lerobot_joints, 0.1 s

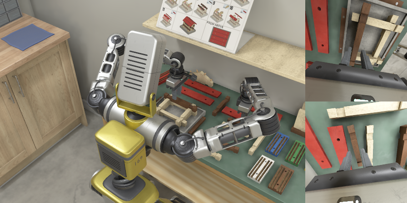R joints 118 45 -124 92 -71 77 122, 483 -261 56, 0 0 -100, -99 -12 0, 28. L joints 115 26 -107 104 -69 80 -18, 404 68 96, 0 0 -100, -100 0 0, 28. Torso joints 329. Base. Camera -650 -665 1198, 57 48 -66, 62 -79 -4
{"right_j1.pos": 117.5, "right_j2.pos": 45.2, "right_j3.pos": -123.9, "right_j4.pos": 91.7, "right_j5.pos": -70.7, "right_j6.pos": 76.6, "right_j7.pos": 121.8, "right_grip.pos": 26, "left_j1.pos": 115.4, "left_j2.pos": 26.1, "left_j3.pos": -106.5, "left_j4.pos": 103.9, "left_j5.pos": -68.7, "left_j6.pos": 80.3, "left_j7.pos": -17.5, "left_grip.pos": 26, "t1.pos": 329.2, "forward.pos": 0.0, "left.pos": 0.0, "turn_left.pos": 0.0}

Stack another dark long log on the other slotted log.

{"right_j1.pos": 117.5, "right_j2.pos": 45.2, "right_j3.pos": -123.9, "right_j4.pos": 91.7, "right_j5.pos": -70.7, "right_j6.pos": 76.6, "right_j7.pos": 121.8, "right_grip.pos": 26, "left_j1.pos": 116.8, "left_j2.pos": 35.3, "left_j3.pos": -107.2, "left_j4.pos": 109.2, "left_j5.pos": -70.1, "left_j6.pos": 82.0, "left_j7.pos": -20.4, "left_grip.pos": 26, "t1.pos": 329.2, "forward.pos": 0.0, "left.pos": 0.0, "turn_left.pos": 0.0}
